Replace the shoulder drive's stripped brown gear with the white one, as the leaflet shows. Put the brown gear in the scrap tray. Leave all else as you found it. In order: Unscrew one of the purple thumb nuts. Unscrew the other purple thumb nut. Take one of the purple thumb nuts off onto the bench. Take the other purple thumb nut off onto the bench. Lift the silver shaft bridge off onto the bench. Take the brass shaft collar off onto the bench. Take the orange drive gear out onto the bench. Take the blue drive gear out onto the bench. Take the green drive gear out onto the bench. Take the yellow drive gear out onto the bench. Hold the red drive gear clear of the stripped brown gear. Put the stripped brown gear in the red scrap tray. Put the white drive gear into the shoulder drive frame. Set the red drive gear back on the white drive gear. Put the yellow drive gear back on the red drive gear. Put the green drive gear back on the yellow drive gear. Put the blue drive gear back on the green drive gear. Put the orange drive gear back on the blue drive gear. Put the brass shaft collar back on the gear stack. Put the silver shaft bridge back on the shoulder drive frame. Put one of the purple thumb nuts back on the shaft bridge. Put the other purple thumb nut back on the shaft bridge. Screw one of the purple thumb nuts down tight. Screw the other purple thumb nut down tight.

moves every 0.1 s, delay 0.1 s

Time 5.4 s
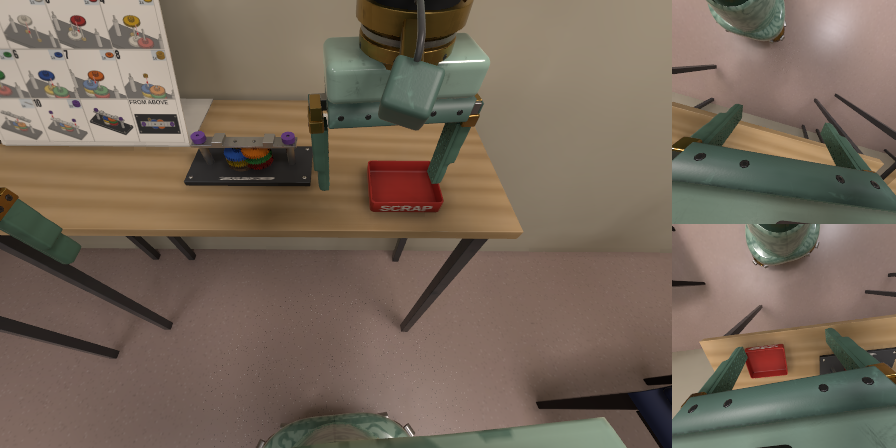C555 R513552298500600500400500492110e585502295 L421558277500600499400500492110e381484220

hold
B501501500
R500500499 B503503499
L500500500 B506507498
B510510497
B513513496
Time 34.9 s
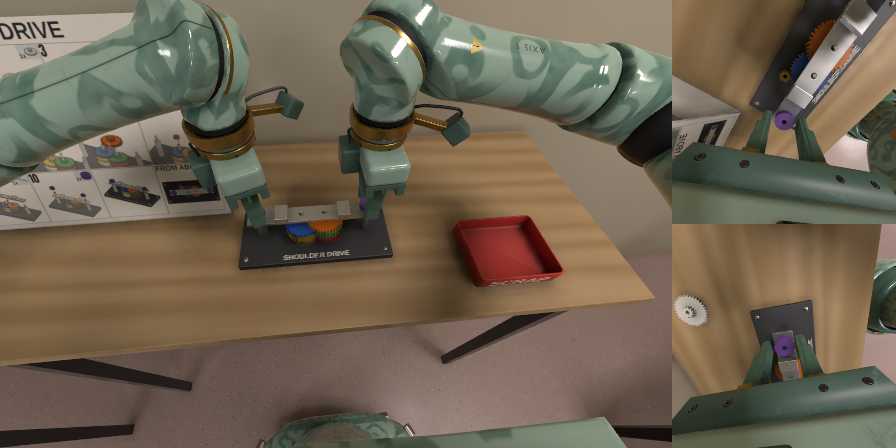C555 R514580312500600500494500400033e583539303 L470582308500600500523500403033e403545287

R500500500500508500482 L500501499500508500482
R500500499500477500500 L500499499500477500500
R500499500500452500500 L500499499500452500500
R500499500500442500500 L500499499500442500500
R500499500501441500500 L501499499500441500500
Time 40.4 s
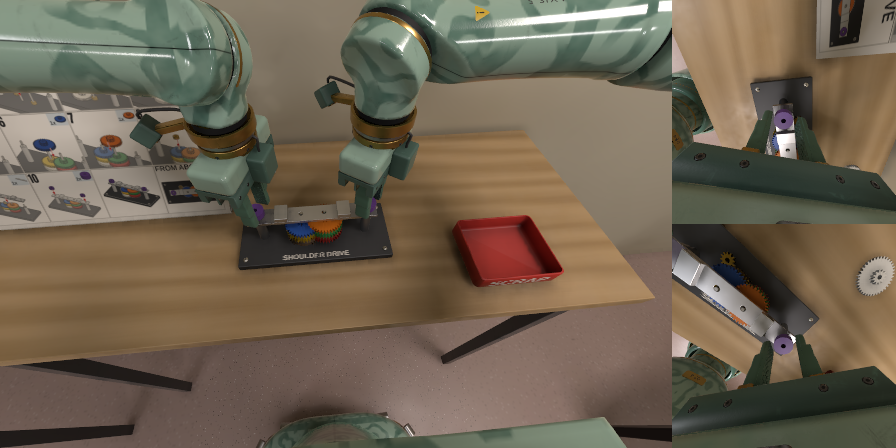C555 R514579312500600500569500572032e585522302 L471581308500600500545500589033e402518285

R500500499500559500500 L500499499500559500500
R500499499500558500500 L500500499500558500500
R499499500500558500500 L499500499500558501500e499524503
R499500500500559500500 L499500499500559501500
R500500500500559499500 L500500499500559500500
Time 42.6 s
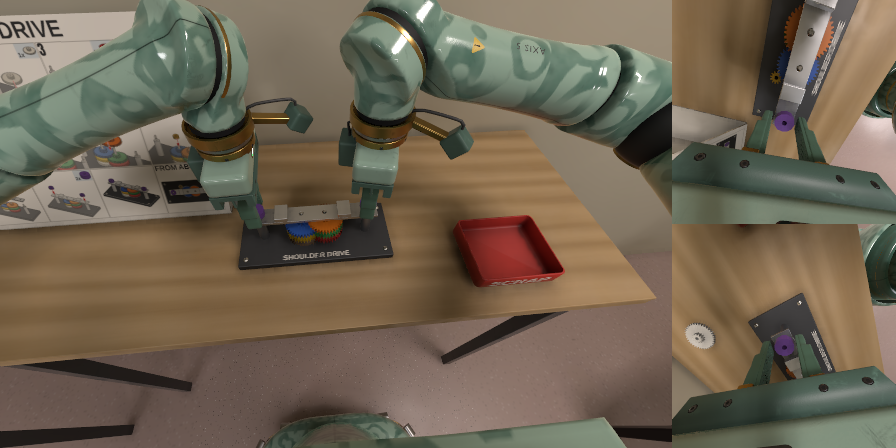C555 R514580312500600500509500400023e584537303 L471581307500600500538500407025e403544287

R500499500500442500500 L500499499500442499500
R500499500500441500500 L501499499500442499500
R500499500501442500500 L501499499500442500500e498481499
R500499500500442500500 L501498500500441500500
R500499500500442501500 L501498500500441500500
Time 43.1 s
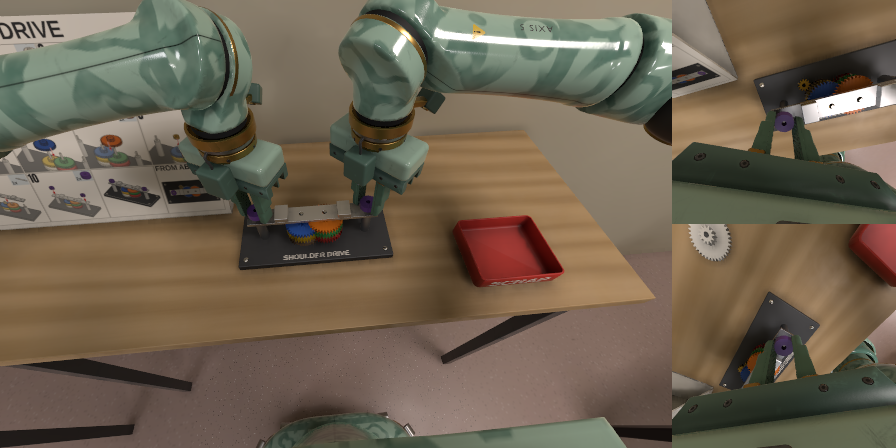C555 R514580312500600500589499454023e584529303 L471582308500600500598500483025e402533287

R501499500500441501500 L501499500500442499500
R501499499501441501500 L501499500500442499500
R500499499501442500500 L501499500501442500500
R501499499500442500500 L501499500500442500500
R501499500500441500500 L501499500500441499500
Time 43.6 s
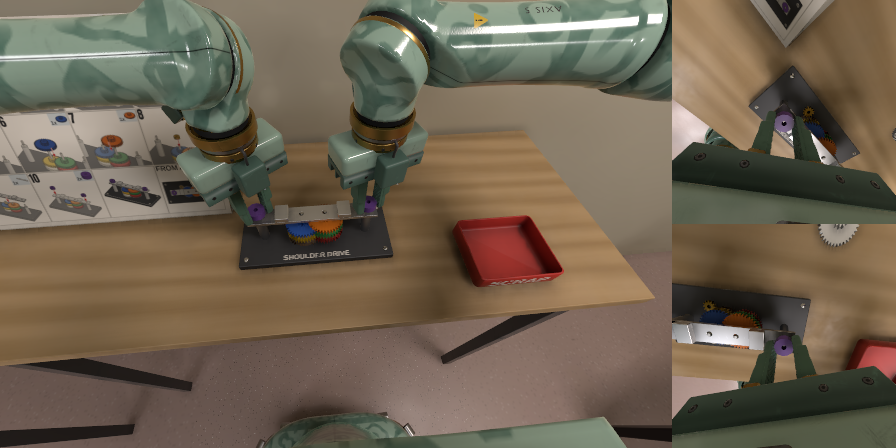C555 R514580312500600500572500569023e585522302 L471582308500600500549500587025e402521286

R501499500500442500500 L501499501500442499500
R501499500500446500500 L501498501500446500500
R501497500500466500500 L501496500500466500500
R500495500 L501494500
hold
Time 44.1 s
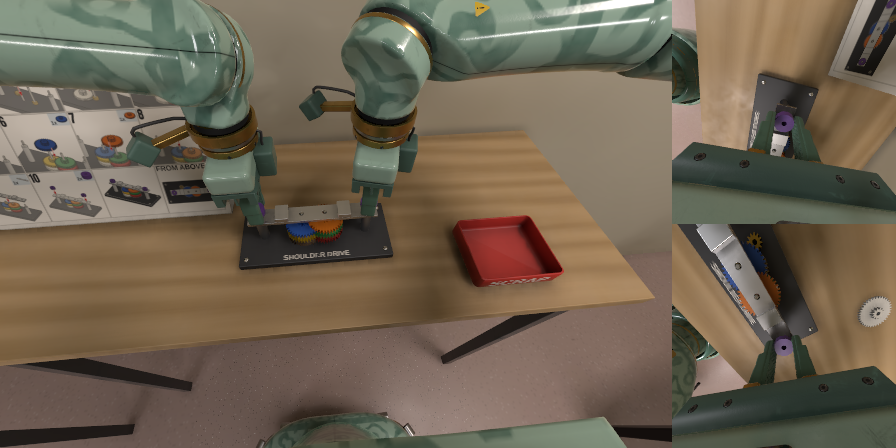C555 R514579312500600500517500598023e584518301 L471580308500600499488501599025e404513284

R501498499500500500500
hold
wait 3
L500499499
R499500499
L499499499
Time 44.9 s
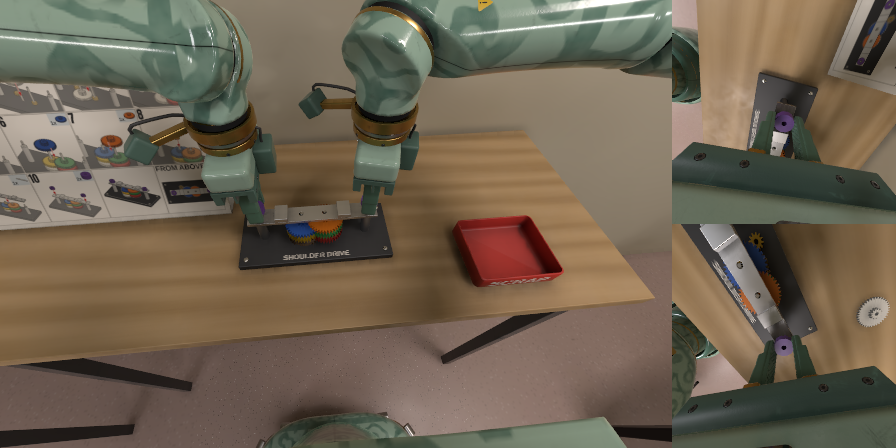C555 R514579312500600500517500598023e584518301 L471580308500600500488500599025e404512284

hold
hold
hold
R501497499 L501497499
R501495500500503500500 L499494497
R505494505500519500500 L491494488
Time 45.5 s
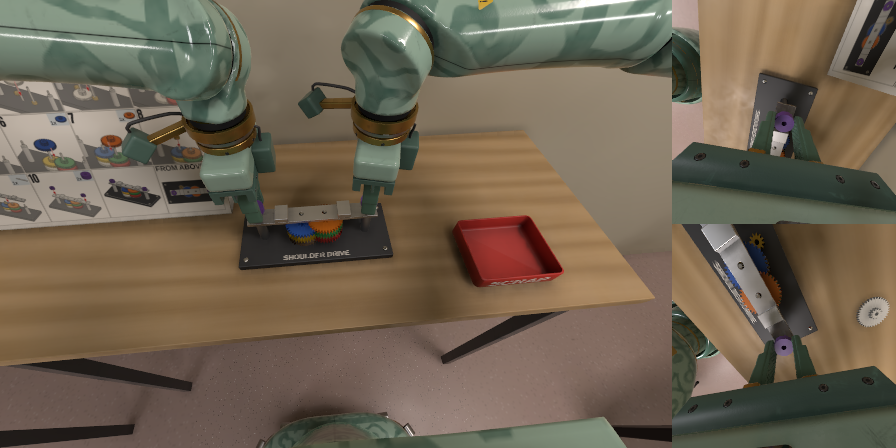C555 R514578312500600500519500598023e584517301 L471579307500600500488500599025e403512284

R509495512500537500500 L482497476
R513497516500549500500 L475504468500501500500
R516500518500555500500 L473513466
R516503520500557499500e511514499 L477528471
R516506519500557499500 L484539479
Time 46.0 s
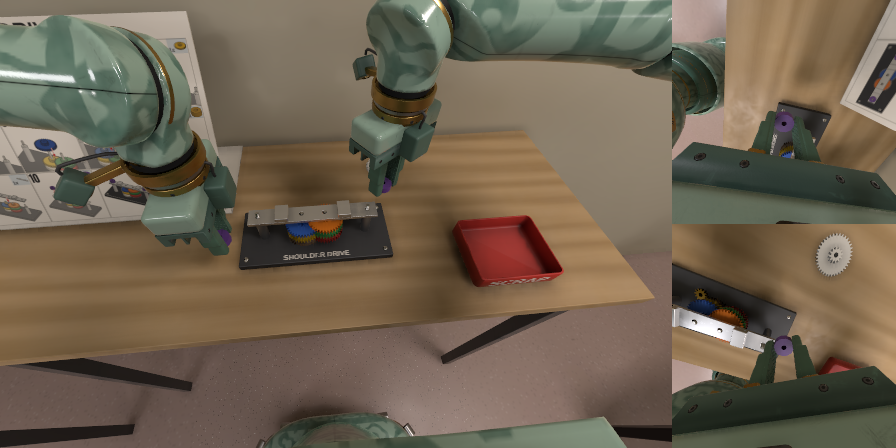C555 R522577322500600499594501535023e590521300 L458587291500600500489500599025e390515275

R515511518500557499500 L491538489500501500500
R513515515501557500500 L497529495
R510520511501558500500 L499519498500501500500
R507523508500557500500 L500510499
R504524505500557500500 L500504499
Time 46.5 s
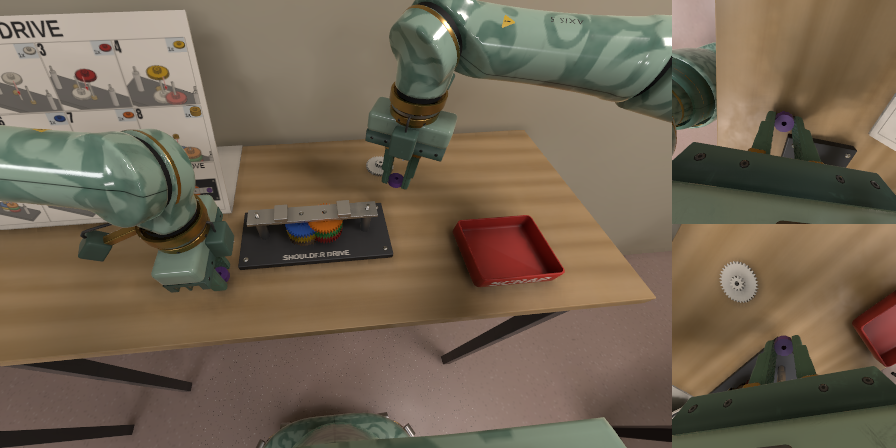C555 R528586329499600500581500441023e593532299 L456599289500600500491500600025e387524276

R503524503500557499500
R502521501500552499500
R500516500500544500500
R500511499501526500500
R500508499
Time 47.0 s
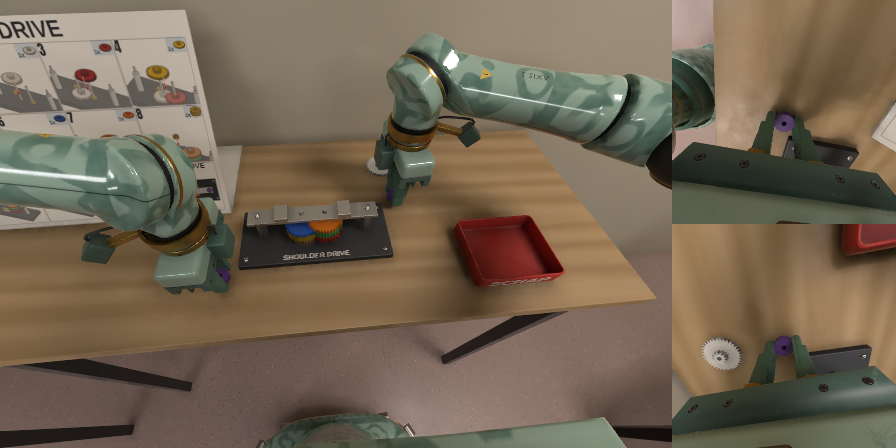C555 R529596330500600500509500400023e593543299 L456599289500600500491500600025e387525276

R500504499500501500500
L500500500
hold
hold
R500499500500500500514 L500498500500500500513
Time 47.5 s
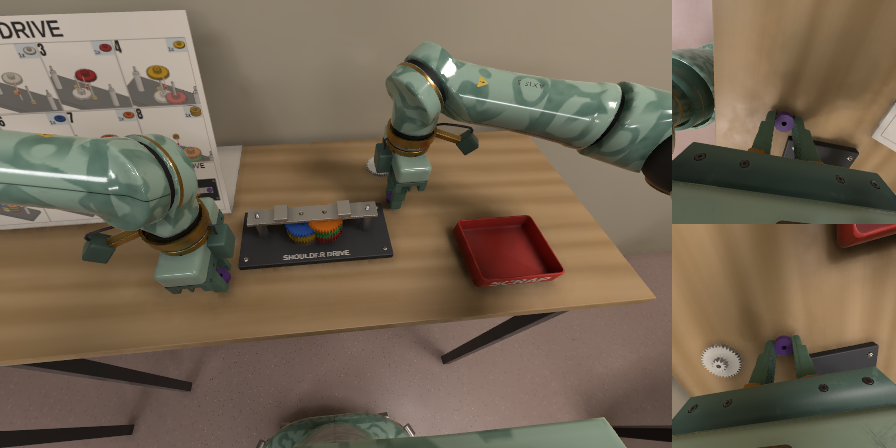C555 R529597330500600500508500400024e593544299 L456599289500600500491500600025e387525276

R500498500 L500497500
L500497500
R500498499 L500498499
L500494499
L501488499
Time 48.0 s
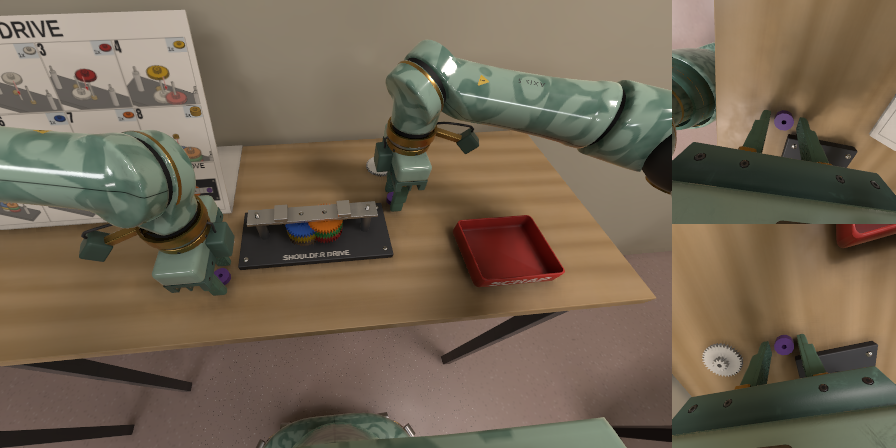C555 R529597330500600500508500400037e593543299 L456596289500600500491500600038e387523275

L502479500
L504470502
L511464505
L520464510
L529474516
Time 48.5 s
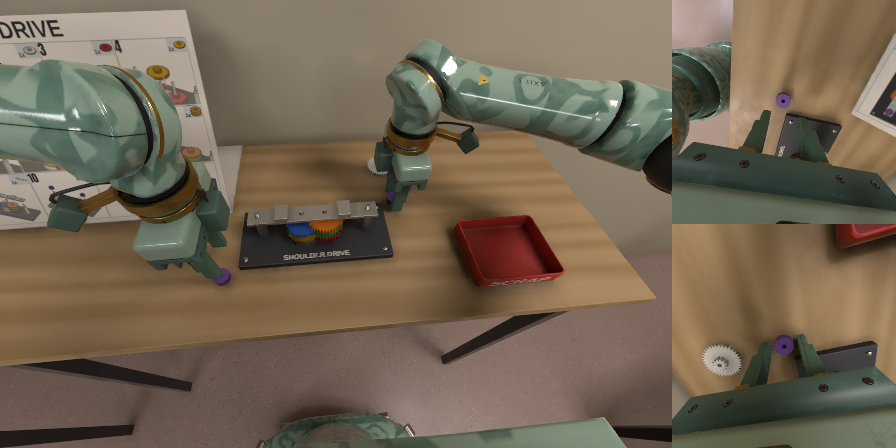C555 R529597330500600500508500400037e593543299 L463580293500600500491500600038e392512276

L536485520
L540493522
L540498523
L539500522
L536501520
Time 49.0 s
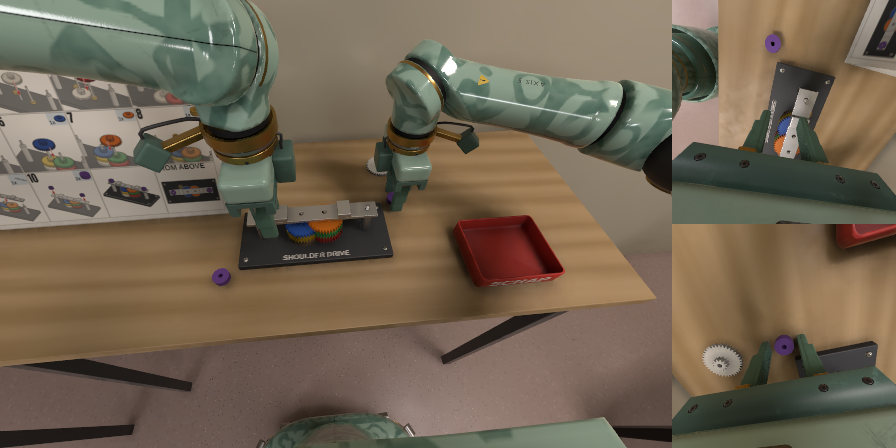C555 R529597330500600500508500400037e593543299 L482577304499600499491501600038e413509287

L530502517
L521503512
L511504506
L504503502
hold
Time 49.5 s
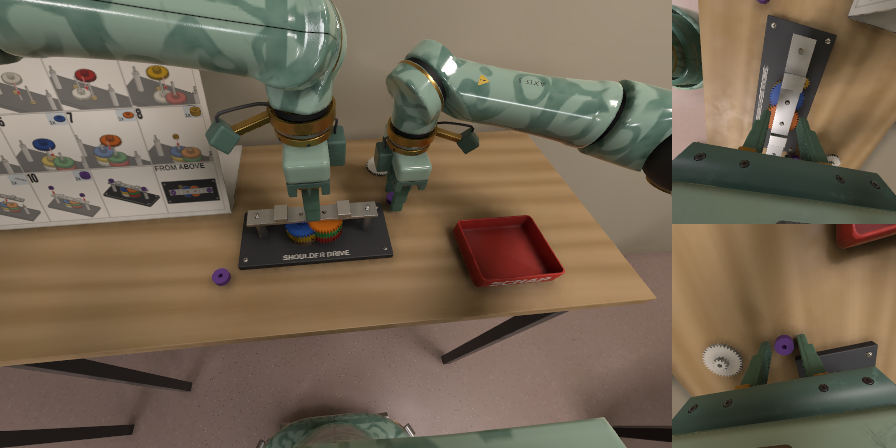C555 R529597330500600500508500400037e593543299 L492579309500600499491501600038e423511291

L500500500
L500500500
hold
L500501500
L499508500
L499514499
L499511499
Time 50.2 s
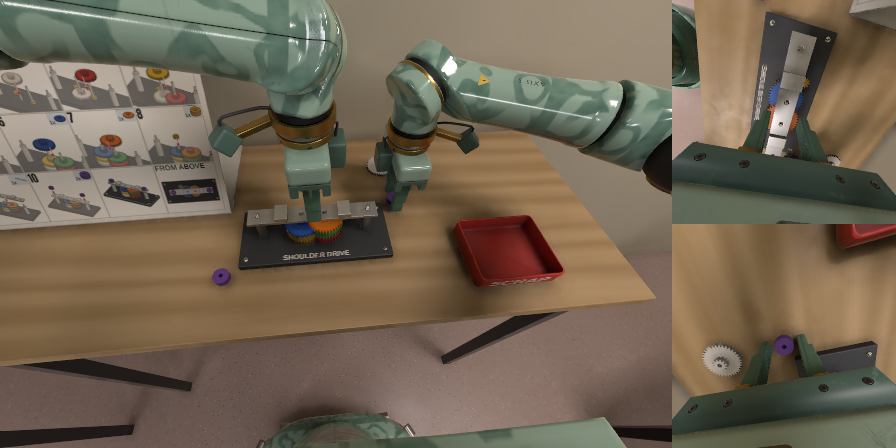C555 R529597330500600500508500400037e593543299 L492582310500600500491500600038e423513292

L500505499
L500502499
hold
hold
L500499500500500500481
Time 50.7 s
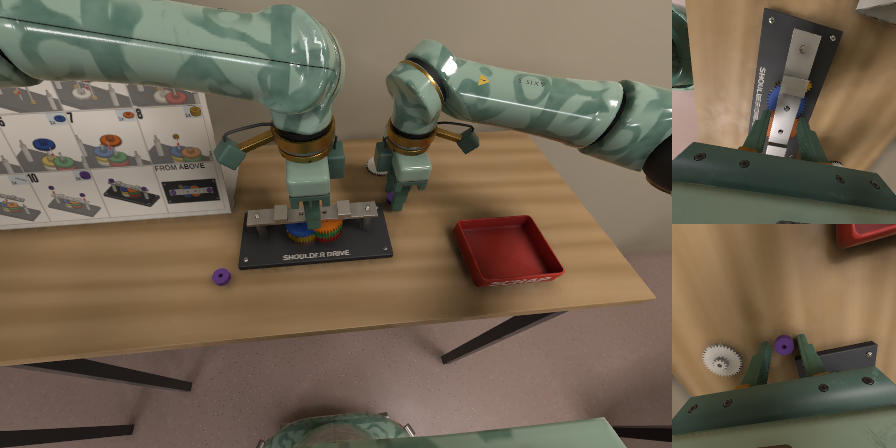C555 R529597330500600500508500400037e593543299 L492584309500600500491500600038e423514292

hold
hold
hold
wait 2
R500494499 L500496500
R500487499 L500492500
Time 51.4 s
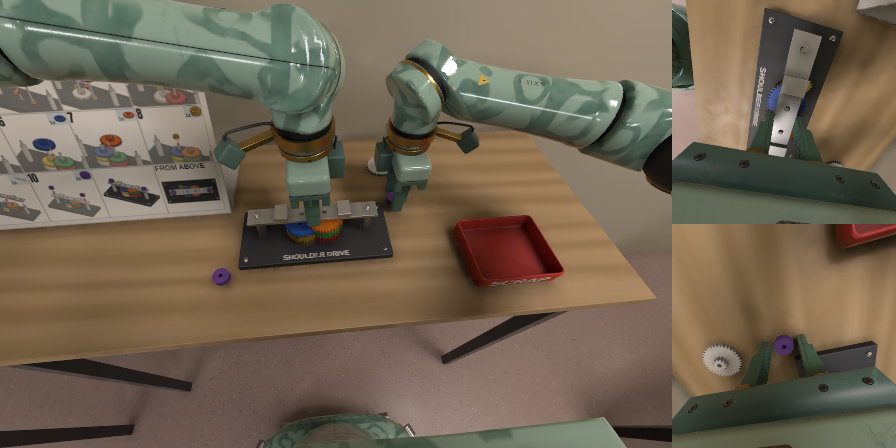C555 R529597330500600500508500400037e593543299 L492584309500600499491501600027e423514292

R498477499 L500488500
R495468498500500500491 L498486499
R486463493 L486486494
R476463488 L473488489
R464474482 L460492485
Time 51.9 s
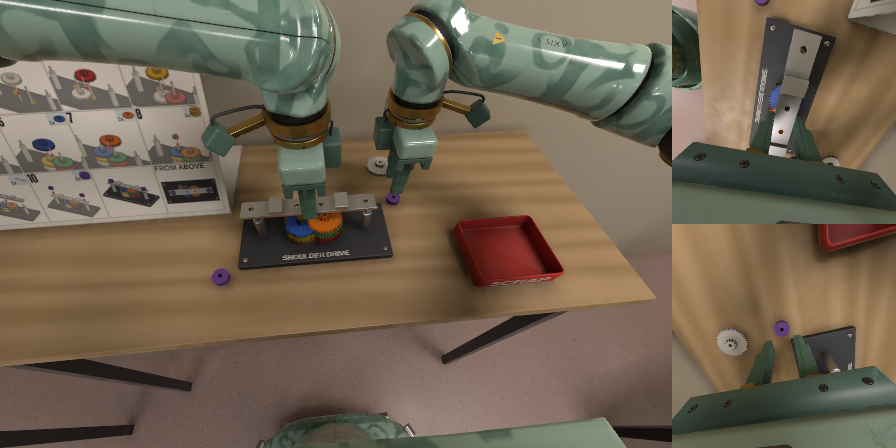C555 R524581328500600500508500400028e589533301 L488578308500600500491500600027e416510289

R457487478 L452497482
R455496477 L448500481
R455499477 L448500481
R456500477 L449499480
R458500479 L449499480500500501500
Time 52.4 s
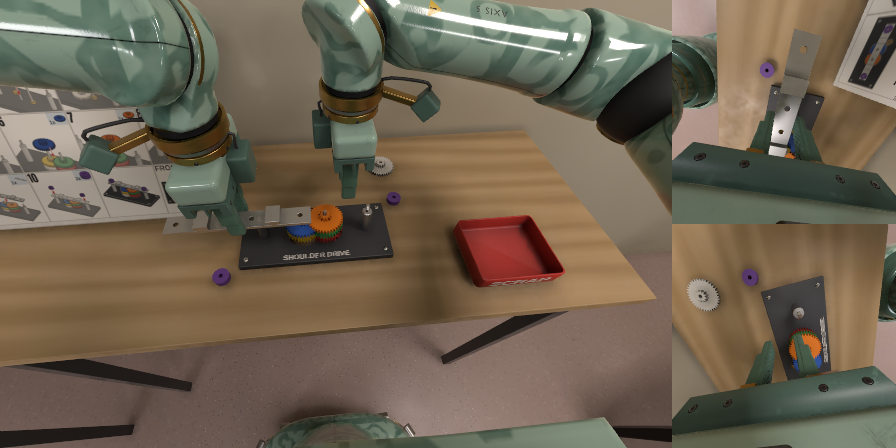C555 R501576316501600500508500400028e568532306 L461576299501600500491500600027e390511274

R468505484 L448500480
R480509489500500501500 L449502480
R490508494 L451507481
R497505498 L454516483
L464531487
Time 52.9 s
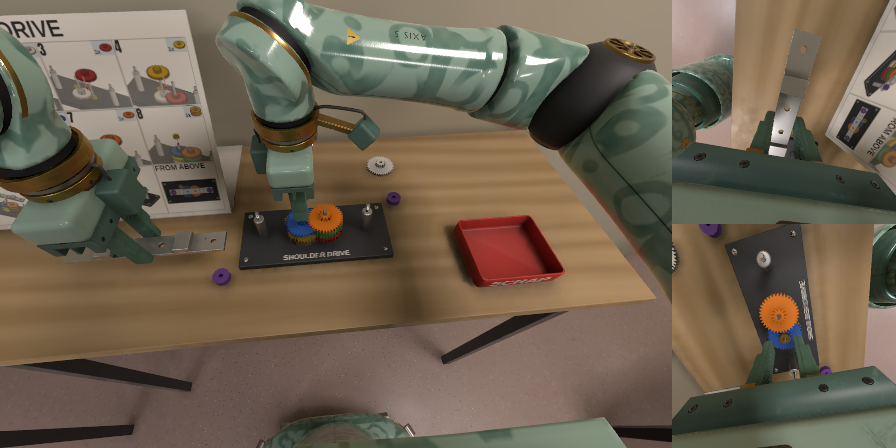C555 R488580310500600500508500400028e559535307 L432580288501600501491499600027e370521250

L476541491
L487540495
L495532497
L499521499
L500511499
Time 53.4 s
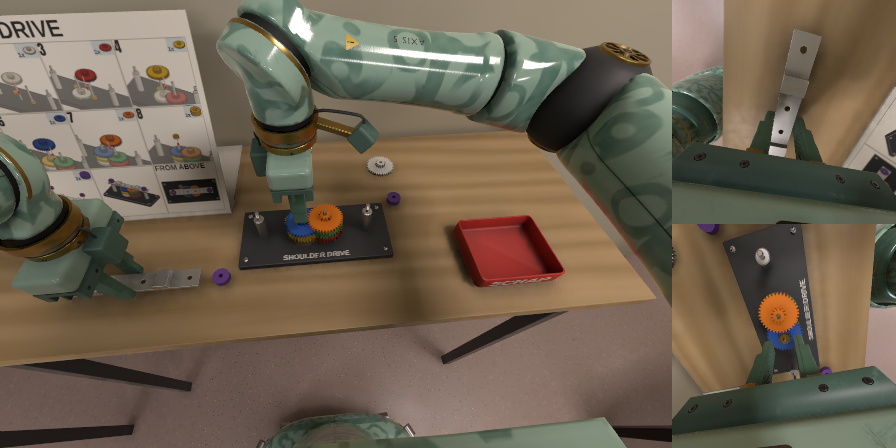C555 R488580310500600500508500400028e559535307 L425599286500600500491500600027e366531244

hold
hold
hold
R500507499 L500500500500500500512
R499513499 L500498500
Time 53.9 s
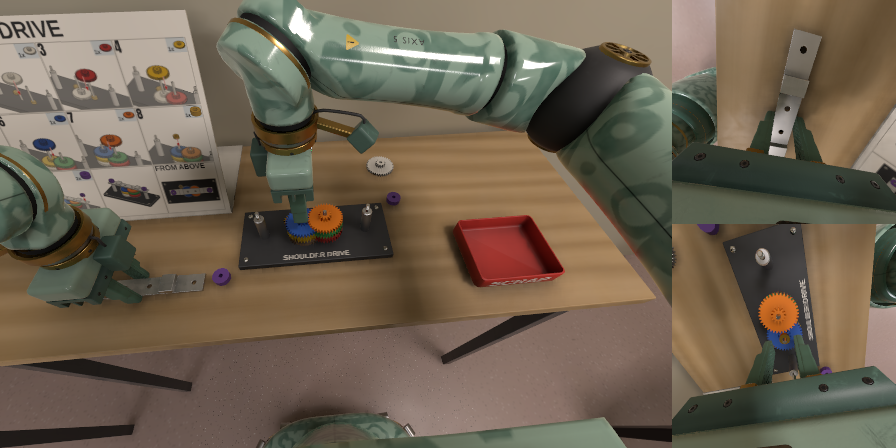C555 R488581310500600500508500400028e559536307 L425599286500600500491500600036e366531244

R500511499
R500505499
hold
R500500500
R500500500500500500480
hold
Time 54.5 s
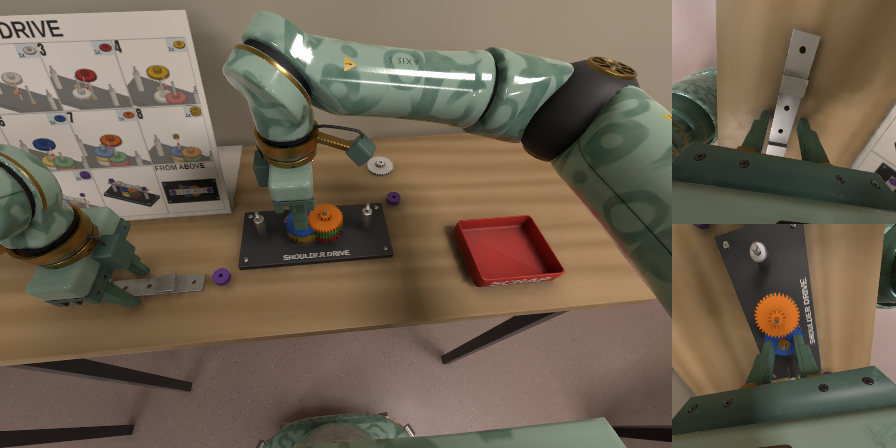C555 R488584310500600500508500400019e559538307 L425599286500600500491500600039e366531244

hold
hold
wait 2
R500496499 L500493499
R500492499 L500485499
R501488500 L502476500
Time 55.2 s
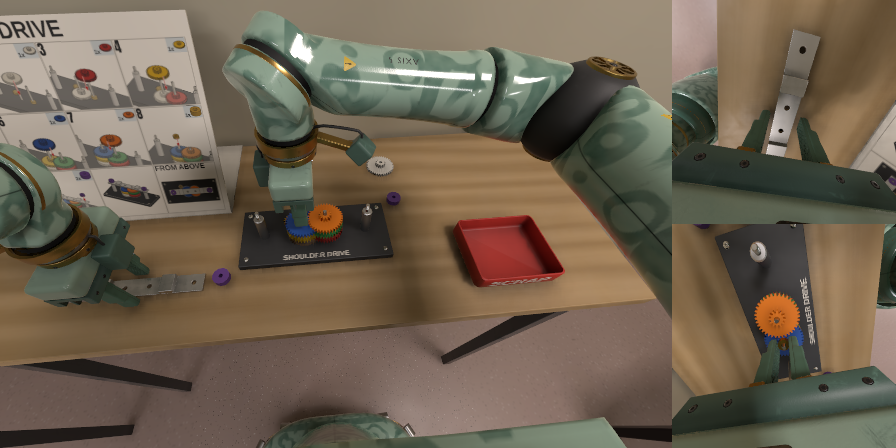C555 R488583310500600500508500400014e559537307 L425596286500600500491500600039e366530244

R503486499 L505468501500500500524
R513485496 L515463504e507478513
R525486493 L525464507
R538492490 L536474511
R546498487 L543487515
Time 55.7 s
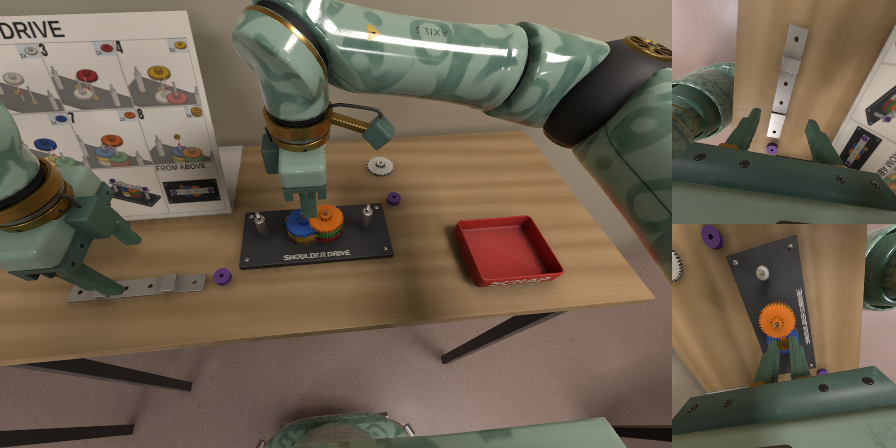C555 R498576308499600501508501400014e569534306 L435579289500600501491499600063e372519254

R550499486 L546495516
R550500486 L547498515
R548506486 L547499515
R545515487 L547500516
R536529490 L547500516
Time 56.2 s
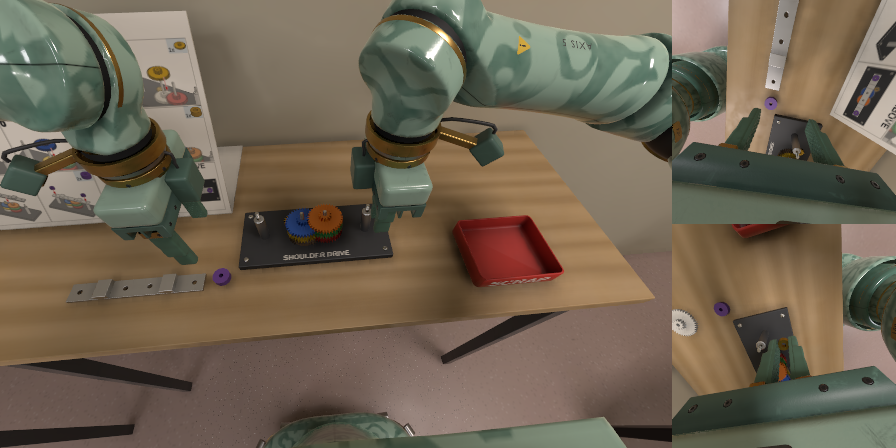C555 R522578301499600501508501400014e595537299 L458578297499600500491500600063e392512276

R524539493 L548500516500500499500
R513538495 L547500516
R505530497 L546500516
R501519499 L545500515
R500510500 L542502514
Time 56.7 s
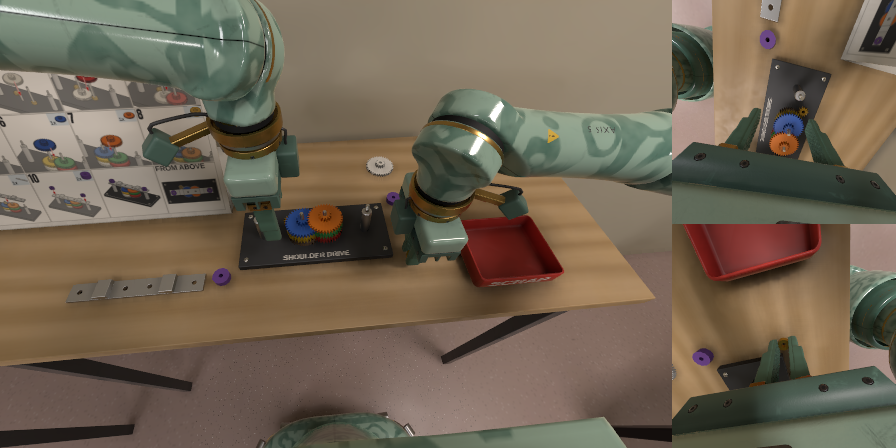C555 R531597298500600500508500400014e602547294 L486578306499600499491501600063e417510289

L533506511
R500500499 L521510508
L510509504
L503505502
hold
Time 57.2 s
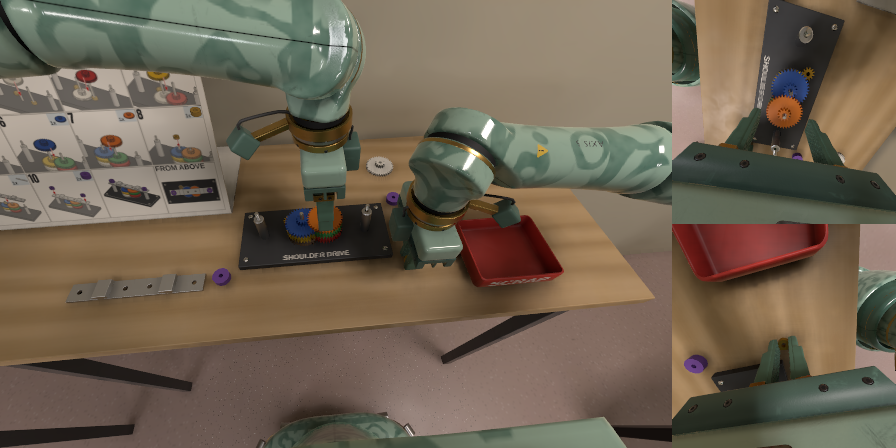C555 R531598298500600500508500400014e602547293 L496581310500600500491500600063e427514293

hold
hold
R500498499500500500514 L500509499
R500497499 L500518499
R500498500 L500516499
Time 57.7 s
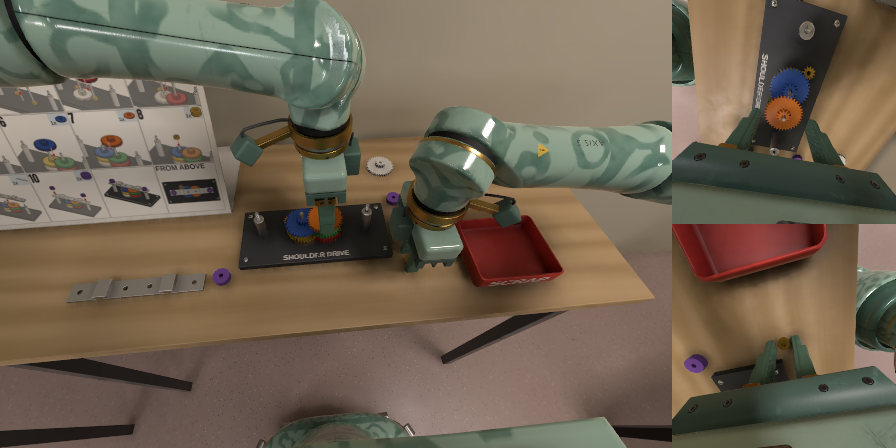C555 R531598298500600500508500400028e602547293 L497586310500600500491500600063e427516294

L500508500
hold
hold
L499499500500500500480
hold
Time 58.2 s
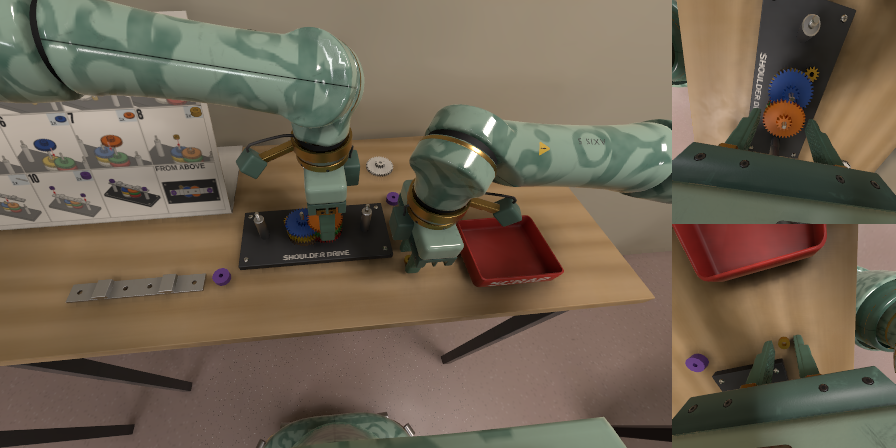C555 R531597298500600500508500400028e602547293 L496588310500600500491500600052e427518294

hold
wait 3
L500495500
R500498500 L500490499
R500493499 L500485499
R500487499 L499482498
